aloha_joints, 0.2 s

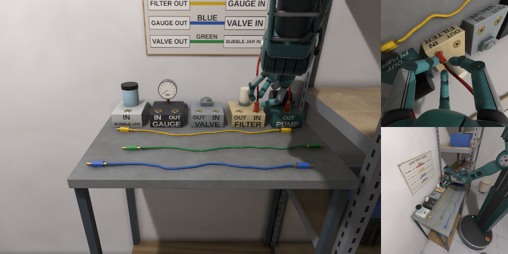R joints 60 40 65 -9 -110 -60, 384 -443 98, 50 -3 -87, 87 -5 50, 26, tips 0 -22 153, 18 10 152, -18 11 152. Torso joints 765. Base. Camera -38 253 384, 66 -61 -45, -68 -73 0
[1.054, 0.696, 1.135, -0.159, -1.925, -1.049, 0.18, 0.000, -0.022, 0.153, 0.018, 0.010, 0.152, -0.018, 0.011, 0.152, 0.765, 0.000, 0.000, 0.000]

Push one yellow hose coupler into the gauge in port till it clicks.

[1.091, 0.653, 1.214, -0.107, -1.923, -1.072, 0.19, 0.000, -0.023, 0.153, 0.020, 0.012, 0.152, -0.020, 0.012, 0.152, 0.765, 0.000, 0.000, 0.000]
